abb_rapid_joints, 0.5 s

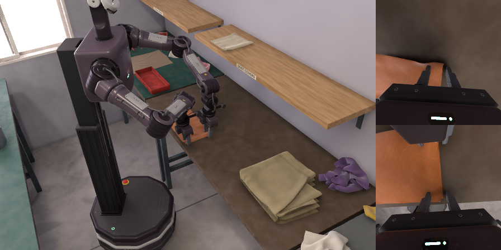R joints 61 28 -93 101 -69 -31 127, 384 -39 15, 8 11 -99, 49 -87 -6, 38. L joints 77 5 -109 63 -70 0 -1, 492 22 15, -7 2 -100, 48 -87 -5, 38. Torso joints 767. Base. Camera 541 -1471 1176, -8 80 -59, 100 5 -7
T_ROB_R: MoveAbsJ [60.6,28.1,-92.7,100.7,-69.2,-30.6,126.9], vmax, fine, tool0;
T_ROB_R: g_MoveTo 38.2;
T_ROB_L: MoveAbsJ [77.4,5.3,-109.0,63.2,-69.5,0.2,-1.4], vmax, fine, tool0;
T_ROB_L: g_MoveTo 38.3;
Set_torso [766.5];
Set_base [0.0,0.0,0.0];

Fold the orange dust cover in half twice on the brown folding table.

T_ROB_R: MoveAbsJ [60.2,27.9,-93.0,99.9,-68.6,-31.0,126.3], vmax, fine, tool0;
T_ROB_R: g_MoveTo 33.4;
T_ROB_L: MoveAbsJ [76.9,4.4,-109.3,61.5,-69.3,0.7,-2.1], vmax, fine, tool0;
T_ROB_L: g_MoveTo 34.3;
Set_base [-0.1,0.0,0.0];
